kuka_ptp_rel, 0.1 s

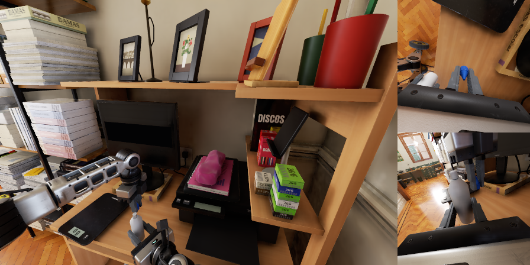R joints 46 -11 -91 60 -66 -13 -64, 420 309 845, 41 90 -14, 91 -41 1, 34. L joints 57 52 -57 78 70 -92 113, 497 367 851, 0 0 -100, 100 5 0, 18. Torso joints 401. Camera 130 24 1315, 91 24 -34, 25 -97 0

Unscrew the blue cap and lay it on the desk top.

R: PTP_REL {A1 0.02, A2 0.01, A3 -0.03, A4 0.03, A5 0.07, A6 -0.03, A7 -0.05}
R: GRIP(28.0)
L: PTP_REL {A1 -1.11, A2 -0.71, A3 -0.34, A4 -1.51, A5 -0.71, A6 1.95, A7 -1.74}
L: GRIP(11.3)
